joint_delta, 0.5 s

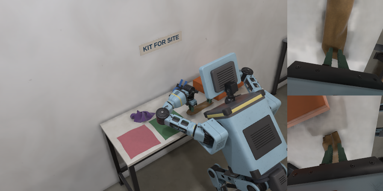R joints 140 33 -84 114 -74 90 -7, 458 -87 38, 0 12 -99, -100 2 0, 16. L joints 138 34 -81 114 -76 94 -11, 460 98 39, 0 -11 -99, -100 4 0, 16. Torso joints 217. Base. Camera -668 1016 1213, 75 -34 -56, -49 -86 -13

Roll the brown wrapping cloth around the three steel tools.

R495501497503494496501500 L494500497504493496501500 B500500500
